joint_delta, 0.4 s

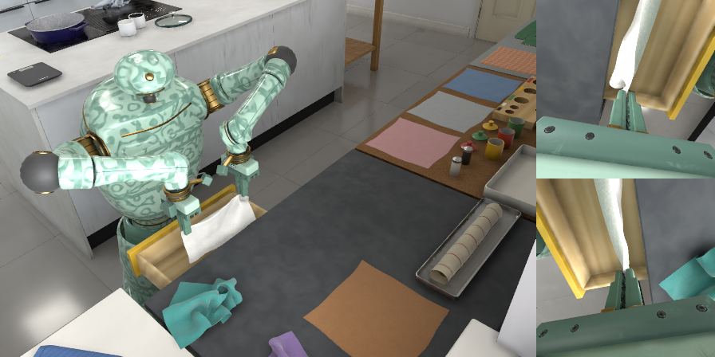R joints 145 36 -119 122 -92 85 -41, 462 -148 871, 0 -1 -100, 100 1 0, 3. L joints 143 22 -115 115 -88 81 -32, 462 69 871, 0 0 -100, -100 -1 0, 2. Torso joints 142. Base. Camera 1319 -639 1734, -58 55 -60, 72 69 -6

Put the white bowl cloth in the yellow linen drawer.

R443493472508449443548503 L448489471509451448548503 B500500500
